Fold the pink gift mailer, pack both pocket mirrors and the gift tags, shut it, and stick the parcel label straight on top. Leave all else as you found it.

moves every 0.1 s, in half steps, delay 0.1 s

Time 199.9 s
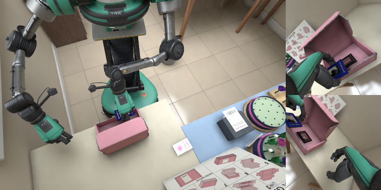C565 R415677283500600500569500427040t516519625i524574625m507574626r490540566l478539560e364638375 L473686305500600501461499592050t515487624i523423625m506423625r490457556l478458551e531653378

L481536440
L506546448
L517556463
L514560476
L507556487e498502502
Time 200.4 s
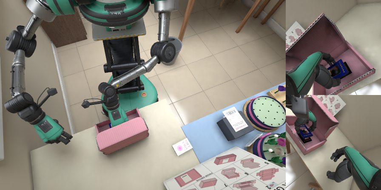C565 R415677283500600500569500427040t516519625i524574625m507574626r490540566l478539560e364638375 L472698294500600501461499592050t515487624i523423625m506423625r490457556l478458551e525651376

L504548493
L505536497
L502526500
L502512500
hold
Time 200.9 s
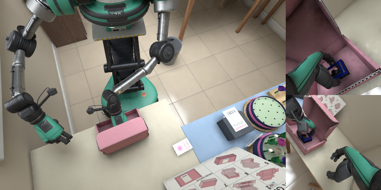C565 R415677283500600500569500427040t516519625i524574625m507574626r490540566l478539560e364638375 L473707293500600500461500592050t515487624i523423625m506423625r490457556l478458551e524651376

hold
L500502500
hold
Lt502484498i500508499m499508498
Lt501494500i500503500m500503500
Lt500501500i500499500m500499500
Li500499500m500498500
Lt500501500i500498500m500498500
Lt500502500i500498500m500498500
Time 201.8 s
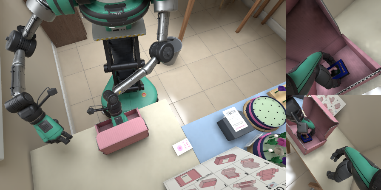C565 R415677283500600500569500427040t516519625i524574625m507574626r490540566l478539560e364638375 L473707293500600500461500592055t515490624i524421625m506420625r490457556l478458551e524651376

Lt500505500i500493500m500494500r500501501l500501501
Lt500509500i500489500m500489500r500500503
Lt500506500r500501505l501502505
Lr500503505l501501503
L500494500r500502505l501501506
